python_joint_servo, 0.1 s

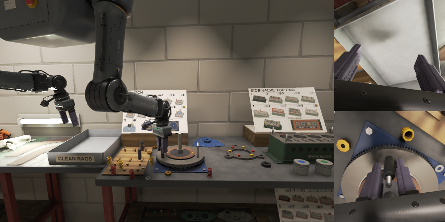R joints -19 0 4 99 -5 -80 33, 310 -270 76, 0 -1 -100, 54 84 0, 26. L joints -47 11 -11 136 1 -77 -2, 203 199 207, 19 -6 -98, 28 96 0, 94. Torso joints 671. Base. Camera -474 -597 419, 92 35 -18, 35 -94 -2
right.servo_j([-0.331, -0.005, 0.077, 1.734, -0.081, -1.401, 0.571])
right.gripper.move(0.026)
left.servo_j([-0.821, 0.186, -0.185, 2.371, 0.016, -1.336, -0.034])
left.gripper.move(0.094)
torso.move(0.671)
base.move(0.000, 0.000, 0.000)

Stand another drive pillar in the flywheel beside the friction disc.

right.servo_j([-0.346, -0.014, 0.085, 1.814, -0.084, -1.466, 0.566])
